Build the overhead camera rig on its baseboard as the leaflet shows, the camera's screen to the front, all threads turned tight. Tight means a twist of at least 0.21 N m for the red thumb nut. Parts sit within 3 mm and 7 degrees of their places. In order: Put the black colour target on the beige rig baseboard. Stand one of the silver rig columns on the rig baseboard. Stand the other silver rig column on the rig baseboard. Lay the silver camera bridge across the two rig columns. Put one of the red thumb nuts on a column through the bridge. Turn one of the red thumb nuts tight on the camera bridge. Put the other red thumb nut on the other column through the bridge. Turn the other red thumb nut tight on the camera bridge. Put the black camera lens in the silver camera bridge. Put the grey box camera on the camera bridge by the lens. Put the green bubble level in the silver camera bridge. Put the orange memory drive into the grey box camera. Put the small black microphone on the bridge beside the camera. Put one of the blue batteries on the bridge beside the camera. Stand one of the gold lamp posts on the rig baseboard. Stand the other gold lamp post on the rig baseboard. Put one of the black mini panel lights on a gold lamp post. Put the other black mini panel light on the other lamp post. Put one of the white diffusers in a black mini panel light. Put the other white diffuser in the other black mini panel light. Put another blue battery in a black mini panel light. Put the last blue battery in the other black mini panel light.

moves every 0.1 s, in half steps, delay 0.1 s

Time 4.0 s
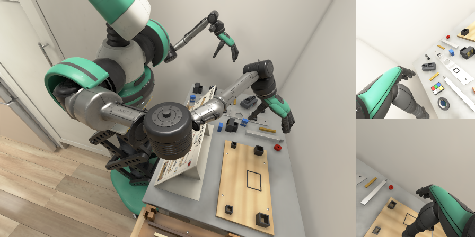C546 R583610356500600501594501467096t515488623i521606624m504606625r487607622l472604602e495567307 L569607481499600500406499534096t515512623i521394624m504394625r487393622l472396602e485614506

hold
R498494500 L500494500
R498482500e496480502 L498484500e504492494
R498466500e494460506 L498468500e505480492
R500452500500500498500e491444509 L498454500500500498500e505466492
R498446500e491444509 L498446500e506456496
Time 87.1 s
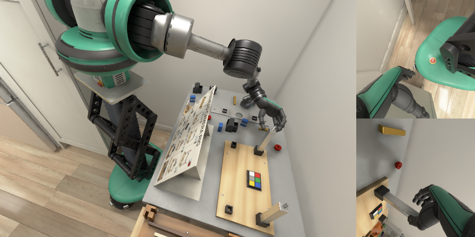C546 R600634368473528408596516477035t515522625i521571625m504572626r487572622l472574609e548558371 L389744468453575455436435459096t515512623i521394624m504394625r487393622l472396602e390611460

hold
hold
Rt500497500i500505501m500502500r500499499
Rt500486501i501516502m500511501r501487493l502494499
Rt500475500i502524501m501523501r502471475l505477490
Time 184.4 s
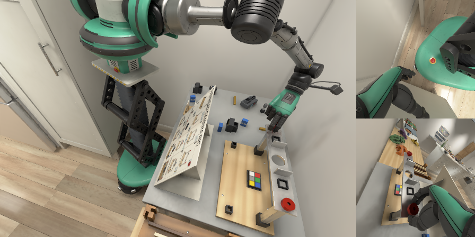C546 R596618359500600500432499427036t515521624i524572625m507572626r490540563l479539558e544527362 L398744496453575455436435458096t515512623i521394624m504394625r487393622l472396602e399611488

R501498502499408498500r500500502
R501498502499396498500
R499496503498392501500
R498496501498392501500r500500501
R500498500500392500500
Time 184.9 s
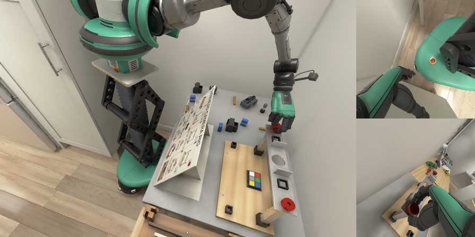C546 R597618359500600500503500400036t515521624i524572625m507572626r490540565l479539559e539511363 L398744496453575455436435458096t515512623i521394624m504394625r487393622l472396602e399611488

R502500499500392500500e469446508
R500498500499390498500
R498498501499392498500
R498498501500392500500
R499500498500392500500
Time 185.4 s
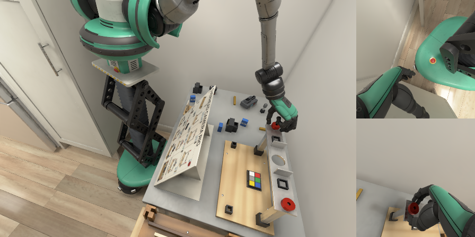C546 R597618359500600500584500446036t515521624i524572625m507572626r490540566l479539559e531499362 L398744496453575455436435458096t515512623i521394624m504394625r487393622l472396602e398611488

R500500496500392500500
R500502496499392498500
R500502496499392498500
R501502497500392500500
R504500499500392500500
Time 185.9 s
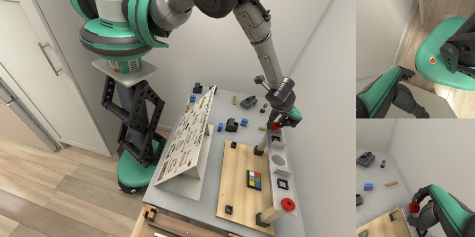C546 R596618360500600500592500539037t515521624i524572625m507573626r490540566l479539559e516510344 L398744496453575455436435458096t515512623i521394624m504394625r487393622l472396602e398611488

R504498499500392500500
R504498500500392500500
R504498500501392502500
R504498500501392502500
R503498501501400502500t500505500i500496500m500494499
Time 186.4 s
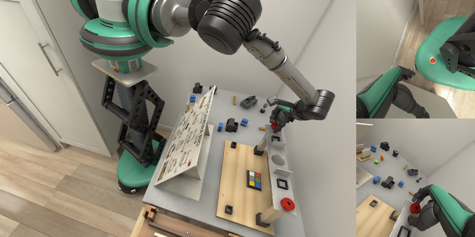C546 R596618359500600500511500599037t515521624i524572625m507573626r490540566l479539559e529529346 L398744496453575455436435458096t515512623i521394624m504394625r487393622l472396602e398611488

R503500503500414500500i500491500
R503500503500438500500i500496500
R503498501500468500500t500504500i500496500m499500500
R503498501501504502500t500505499i499499500m499498500
R501500502500540500500t501521494i498491498m499490497r500500498l500500498e476486477
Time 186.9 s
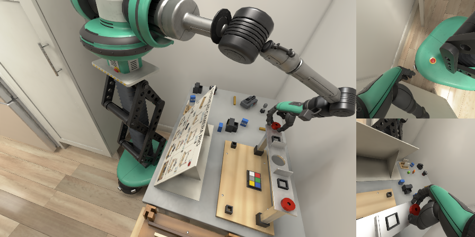C546 R596618359500600501457500590027t516526625i524566625m506569625r490540566l479539559e537536352 L398744496453575455436435458096t515512623i521394624m504394625r487393622l472396602e398611488

R501500502500570500500t503533487i498485495m499483493r500500497
R500498500500596500500t504536484i498483494m500481492l501500497
R500498500500610500500i498483494m500480492r500500497e423448453
R499498498499614498500t504532486r500500497l501501498
R500498500501614497500t503530488i498486495m499481493l501501498
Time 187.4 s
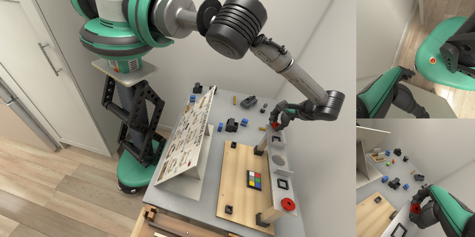C546 R596619359499600500519500598021t515530624i524563625m507567625r490540563l479539556e526528344 L398744496453575455436435458096t515512623i521394624m504394625r487393622l472396602e399611488

R502498499501616497500t503526490i498488496m498484494r500500497l500500498
R502498499502616499500t504523492i498490497m498486495l500500498
R501498497500616500500t504519494i498492498m498488496r500500497l500500498
R503496497499614498500t504516495i498493498m500489496l500501498
R503496497499614498500t502514496r499501498l500501498
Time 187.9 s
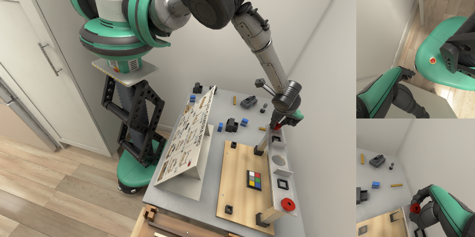C546 R597619360500600501593500537021t515530624i524563625m506568626r491540559l479540553e517511344 L398744496453575455436435458096t515512623i521394624m504394625r487393622l472396602e399611488

R501498497499614498500t501514496i498493498
R499500498500614500500r500501499l500501499e579460602
R499500498500614500500t501516495i498492497m499488495r500501499
R499500498500614500500t501518494
R499500496501614502500t501519494i499492497r500501499
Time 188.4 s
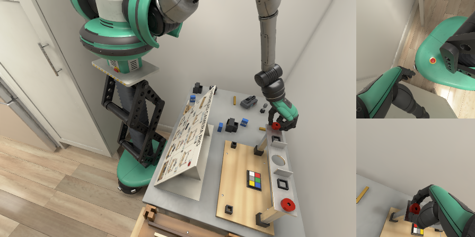C546 R597618360501600500580499441022t516528624i523563625m507567625r490541557l478542551e533498366 L398744496452575455436435459096t515512623i521394624m504394625r487393622l472396602e399611488

R497500497501614502500t501521493i499491497m499488495r500501499
R497500497503616501500t502524492m499487495
R497502499503616501500i498491497
R497502499503614501500m500486495
R497500499503614501500
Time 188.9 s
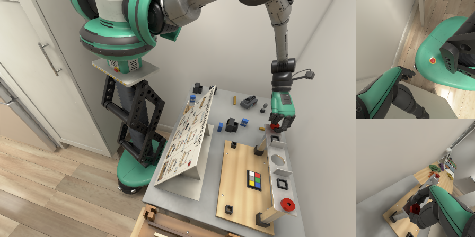C546 R597619359501600500492500400021t515529624i524563625m506567625r490542556l478542551e542509368 L398744496453575455436435458096t515512623i521394624m504394625r487393622l472396602e399611488

R496500501503606501500t501513496i499495498m500492497
R496500501501592502500t500501500i500499500m499499500
R496500501501566502500t500499500i500501500m499501500
R498500501501532502500t500498500i500501500m500501500
R498500501500508500500t500498500i500502500m500502500
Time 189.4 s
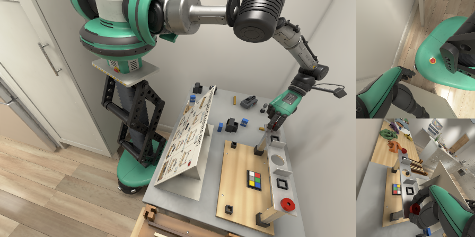C546 R597619359500600500418499443025t514526624i523564625m505568626r490542556l478542551e546529364 L398744496453575455436435458096t515512623i521394624m504394625r487393622l472396602e399611488

Rt500498500i500502500m500503500
Rt500497500i500504500m500503500
Rt500497500
Rt500498500i500502500
hold
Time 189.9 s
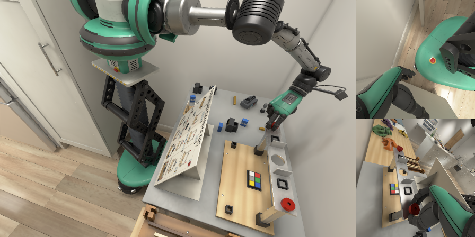C546 R596619359500600500417499444032t515523624i523568625m506571625r490542556l478542551e546529364 L398744496453575455436435458096t515512623i521394624m504394625r487393622l472396602e399611488

hold
R500498500500482500500
R501498502500454500500
R501498502500424500500
R500498500499400498500
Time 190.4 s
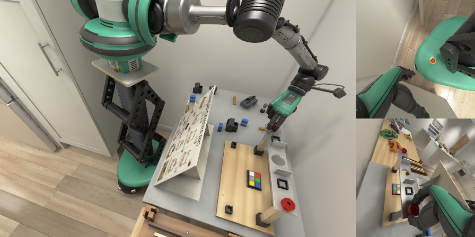C546 R597619359500600500426500433033t515522624i523569625m506571625r490542556l478542551e546525364 L398744496453575455436435458096t515512623i521394624m504394625r487393622l472396602e399611488

R500498500499390498500i500501500r500499502l500499501e481416518
R500498500498386501500i500502500r500497503l500500503
R501498502498386501500r500498506l500499503
R501498502497386499500i500502501r500499504l501498506
R500498500499388498500r500500503
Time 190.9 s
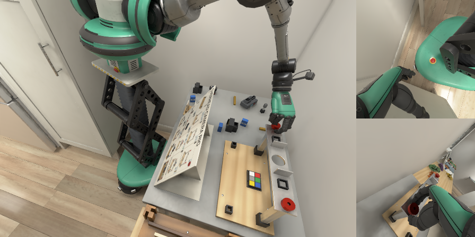C546 R597619359500600500512500401034t515522624i523570625m506571625r490540559l478541553e541506368 L398744496453575455436435458096t515512623i521394624m504394625r487393622l472396602e399611488

R500498500500388500500i500501500m501500500r500500502l500500503
R500498500500386500500r500500502l500500502
R498498501500386500500r500500502
R497500499499388498500r500500502
R499500496499390498500r500500502l500500501
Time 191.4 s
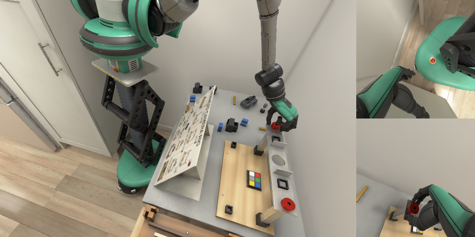C546 R597618360500600500590500457035t515522624i523572625m507571625r490540564l478539559e531498363 L398744496453575455436435458096t515512623i521394624m504394625r487393622l472396602e399611488

R500502496500392500500
R500502496500394500500
R501502497500392500500r500500501
R504502499500390500500
R504500499500388500500
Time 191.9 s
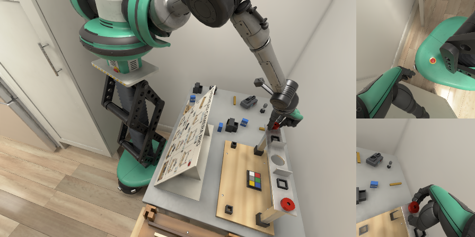C546 R596619359499600500581501559035t515522624i523572625m507572625r490540566l478539560e515518340 L398744496453575455436435458096t515512623i521394624m504394625r487393622l472396602e399611488

R504500500502386499500e547574505
R504498500502386499500 Le500500500
R505498502500388500500
R503498501499394503500t500505500i500496500m500495500
R503496503499408503500
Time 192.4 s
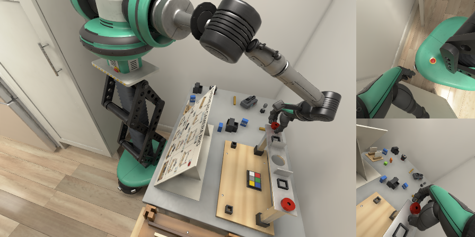C546 R596619359501600500504500600035t515522624i523572625m507572625r490540566l478539560e527531344 L398744496452575455436435458096t515512623i521394624m504394625r487393622l472396602e399611488

R503498503501434502500i500496500m500494500
R503500503500468500500t500499500i500496500m500500499
R503500501500504500500i500496500
R500500500500540500500
R500500500500572500500t501514497i499496499m499492498r500500499l501500499
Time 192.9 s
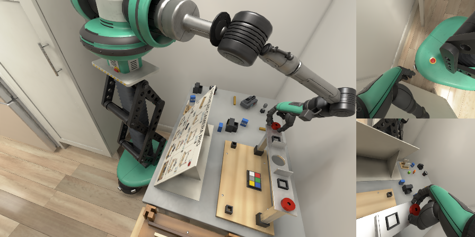C546 R596619359500600500459500591028t515524624i523566625m507568625r490540566l478539560e537537352 L398744496453575455436435458096t515512623i521394624m504394625r487393622l472396602e399611488

R500498500500596500500t503529490i499490496m499485495r500500497l501500497e427464447
R500498500500610500500t505540483i498484494m499479492
R502498499501614497500m499479491r500500497
R502498499501616497500m499477490r500500497l500500498
R504496499501616497500t500528488i498491497m499475490l500500498
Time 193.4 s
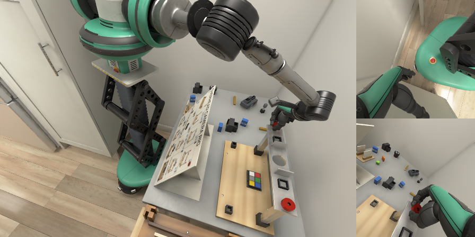C546 R596619360499600500546500589015t518534623i523558623m506568625r490540563l479540557e518524340 L398744496453575455436435458096t515512623i521394624m504394625r487393622l472396602e398611488

R503496497499614498500t498523491i499493498m499480493r500500497l500500498
R502496495499610498500t497519492i499495498m498482493r500500497l501501498
R504496494499606498500t497514495i499498499m497484494l500501498
R503496492501606497500t496508497i499500500m499486495r500501497l500501498
R503496490499608498500t495504499i500502501m500488496l500500498e571436592
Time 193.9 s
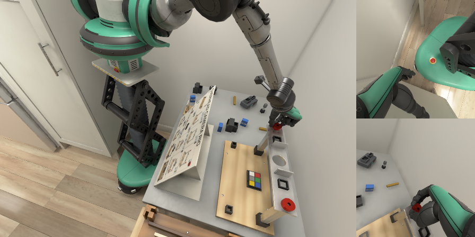C546 R597619361500600501597500523014t518535623i523559623m506569626r491540559l479540554e518508347 L398744496453575454436435458096t515512623i521394624m504394625r487393622l472396602e398611488

R501498491500612500500t494503499l500501498e576452601
R498502490500616500500m500486495r499501499e573472598 Le503500501
R496504491498618501500t494506498e561494579
R496504491499618503500t494509497i500499499m499489495r499502499
R494502491501616502500m499492497
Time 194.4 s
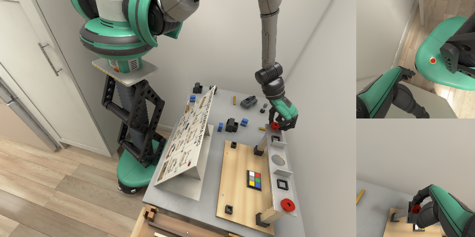C546 R598618360502600500573499432019t517529624i523561624m507565625r490541557l478542551e535498369 L398744496453575454436435459096t515512623i521394624m504394625r487393622l472396602e399611488

R493502494501616502500
R492502497501616502500t497513496i500499500m499490496
R491502499501616504500t498515496i500498500m499488495r500501500e531568492
R490504502503616503500t498515495m499486494e531570496
R491504504503614503500t498511497i500498500m499488496
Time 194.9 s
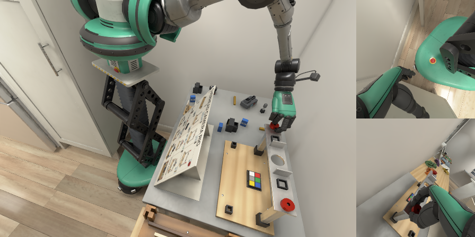C546 R598619359501600499471500404017t515531623i523559623m506567626r490543556l478542551e545514369 L398744496453575455436435458096t515512623i521394624m504394625r487393622l472396602e398611487

R491502504503602501500t499503499i500500499m500495499
R491502506501582502500t499498500i500501500m500499500r500499500
R494502507501548502500t498497500i500503500m500501500
R494502507503520501500t498497500i500503500m500501499
Rt498497500i500503500m500501499
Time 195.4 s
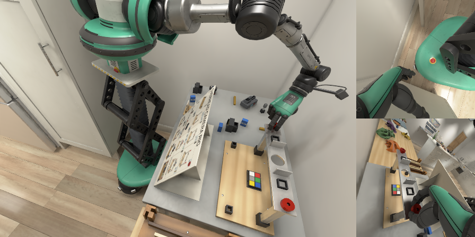C546 R597619358500600499418499442021t517529624i523560624m507569627r490542556l478542551e547526366 L398744496453575455436435458096t515512623i521394624m504394625r487393622l472396602e399611488

Rt498495500i500506500m500503499r500500501l500499501
Rt498494500i500508501m499503499r500499504l501498503
Rt499494501i499509502l500498505
Rt500497501m499500500r500499507
Ri500502501
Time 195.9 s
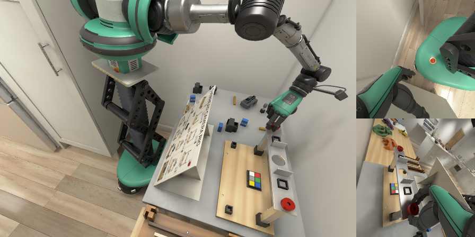C546 R596619359500600500417500444035t515522624i524570625m506573625r490541559l479540554e547526366 L398744496453575455436435458096t515512623i521394624m504394625r487393622l472396602e399611488

R502500499500484500500t500501500m500499500r500499504l501500502
R503500501500456500500r500500502
R501498502497426499500t500501500r500500502l501500502
R499498503497404499500l500500502e488426520
R499496503498390501500
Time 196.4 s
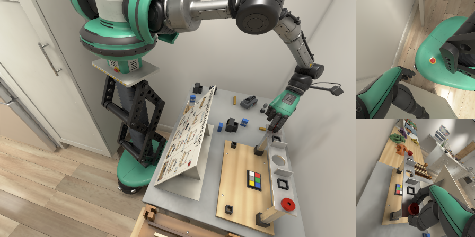C546 R597619359500600500436500423036t515521625i524572626m506572625r490540565l479539557e546521367 L398744496453575455436435458096t515512623i521394624m504394625r487393622l472396602e399611488

R500496500498386501500
R500498500500386500500l500500501
R500500500500388500500e473438519
R500498500499388498500
R500498500497390499500e469464493
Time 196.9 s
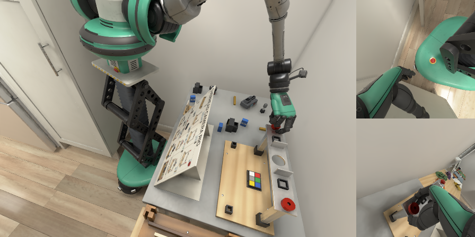C546 R597619359500600500529500404036t515522625i524572626m506572625r490540566l478539559e540502372 L398744496453575455436435458096t515512623i521394624m504394625r487393622l472396602e399611488

R498498501498390501500e454486449
R500500500500390500500
R499502498502390499500
R499500496499390498500
R499500496499392498500
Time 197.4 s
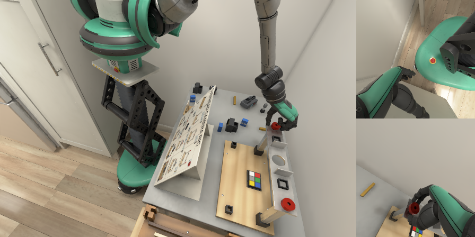C546 R596619360499600500598501481036t515522625i524572626m506572625r490540566l478539560e524501355 L398744496453575455436435458096t515512623i521394624m504394625r487393622l472396602e399611488

R500502496500392500500
R501504497500392500500
R504502499500390500500
R504500499500388500500
R504500499500386500500
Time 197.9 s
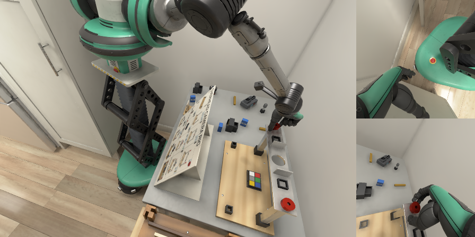C546 R596619359500600500577500563036t515522625i524572626m506572625r490540566l478539560e515518340 L398744496453575455436435458096t515512623i521394624m504394625r487393622l472396602e399611488

R504498500500386500500
R504498500501388502500
R503498503501392502500t500505500i500495500m500497500
R503498503501406502500t500506500i500494500m500496500
R503498503500428500500i500494500m500496500
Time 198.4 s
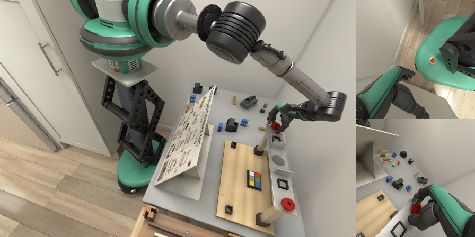C546 R596619359500600500488500599034t515522625i524571626m506572625r490540566l478539560e530533347 L398744496453575455436435458096t515512623i521394624m504394625r487393622l472396602e399611488

R503498501500462500500t500505500i500495500m500496500
R503498501500496500500t500500499m500496500
R503500501500534500500t500503499m500499500e479494480
R501500502500564500500t501517495i499493497m500493497r500500498l501500498
R500500500500592500500t502529490i498488495m500489495r500500497
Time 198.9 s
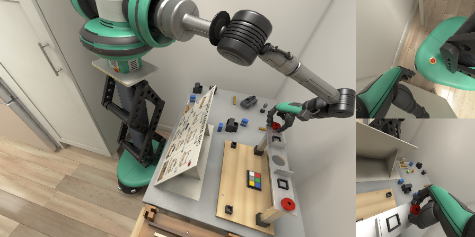C546 R596619359500600500465500594025t516526624i524564626m506568626r490540566l478539560e535536351 L398744496453575455436435458096t515512623i521394624m504394625r487393622l472396602e399611488

R500498500500608500500t503530489i498487495m500487494l501500497
R502498499500614500500m499486495r500500497e418450457
R502498499501614497500t504526490r500500497l501500498
R502498499501616497500t504525491i498488496m499486495l500500498
R501496497501614497500t504523492i498489497m500487495r500500497l500500498
